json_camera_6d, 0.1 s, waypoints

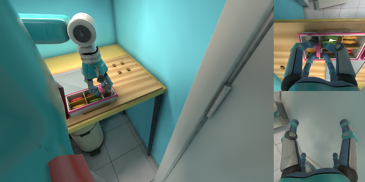R 316 603 157, 47 9 88, 86 18 -48, 126, tips 0 -73 123, 72 0 123, 0 72 123, -72 0 123. L -141 -8 472, 0 73 69, -28 66 -70, 34, tips 0 22 123, 26 0 123, 0 -25 123, -22 0 122. Base. Head 52 43. Camera 1236, 0 -73 -68
{"right": {"position": [0.316, 0.603, 0.157], "rotation": [0.202, -0.979, -0.009, 0.858, 0.182, -0.481], "gripper": 0.126, "thumb": [0.000, -0.073, 0.123], "index": [0.072, 0.000, 0.123], "middle": [0.000, 0.072, 0.123], "ring": [-0.072, 0.000, 0.123]}, "left": {"position": [-0.141, -0.008, 0.472], "rotation": [0.959, 0.193, -0.207, -0.283, 0.659, -0.697], "gripper": 0.034, "thumb": [0.000, 0.022, 0.123], "index": [0.026, 0.000, 0.123], "middle": [0.000, -0.025, 0.123], "ring": [-0.022, 0.000, 0.122]}, "base": [0.000, 0.000, 0.000], "head": [0.899, 0.752]}

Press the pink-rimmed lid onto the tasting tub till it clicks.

{"right": {"position": [0.315, 0.602, 0.156], "rotation": [0.202, -0.979, -0.018, 0.860, 0.186, -0.476], "gripper": 0.126, "thumb": [0.000, -0.073, 0.123], "index": [0.072, 0.000, 0.123], "middle": [0.000, 0.072, 0.123], "ring": [-0.072, 0.000, 0.123]}, "left": {"position": [-0.141, -0.051, 0.431], "rotation": [0.959, 0.187, -0.212, -0.283, 0.661, -0.695], "gripper": 0.043, "thumb": [0.000, 0.029, 0.123], "index": [0.029, 0.000, 0.123], "middle": [0.000, -0.029, 0.123], "ring": [-0.028, 0.000, 0.123]}, "base": [0.000, 0.000, 0.000], "head": [0.897, 0.750]}
